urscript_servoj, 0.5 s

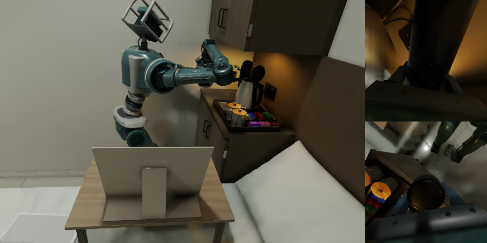R joints 108 52 -79 123 -66 105 -138, 339 -189 1114, 0 0 -100, -54 84 0, 76. L joints 70 -3 -61 52 33 -10 -16, 716 -148 1116, 74 -67 0, 53 58 63, 77. Torso joints 397. Base. Camera -414 -1256 1494, 45 77 -45, 88 -47 7
servoj([1.8791, 0.9135, -1.3742, 2.1436, -1.1597, 1.8250, -2.4049]) # right
rq_move(80) # right
servoj([1.2298, -0.0461, -1.0616, 0.9056, 0.5766, -0.1816, -0.2850]) # left
rq_move(75) # left
set_torso([0.397])
set_base([0.000, 0.000, 0.0000])

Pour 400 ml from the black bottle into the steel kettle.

servoj([1.8799, 0.9141, -1.3730, 2.1462, -1.1575, 1.8243, -2.4023]) # right
rq_move(102) # right
servoj([1.4174, -0.1786, -1.3882, 0.5592, 0.7711, 0.0134, -0.2803]) # left
rq_move(98) # left
set_base([0.000, 0.000, 0.0004])
